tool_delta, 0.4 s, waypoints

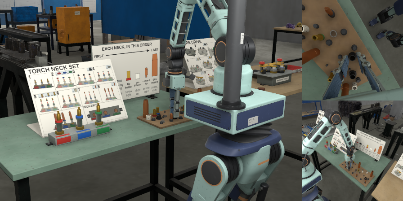R 108 544 1702, 0 100 0, 33 0 -94, 30. Base. Camera 586, 0 28 96, 100 0 0

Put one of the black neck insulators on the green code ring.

R500500504500500500500 B500500500
